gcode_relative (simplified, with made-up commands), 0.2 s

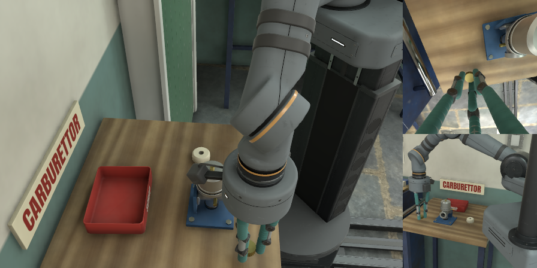R 556 317 41, -1 0 -100, -14 -99 0, 24. Base. Camera 808 557 619, -40 -61 -68, -83 55 0

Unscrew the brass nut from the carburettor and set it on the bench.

G91 G1 X-0.4 Y0.4 Z-19.0 A0.0 B0.0 C0.0 S0.3
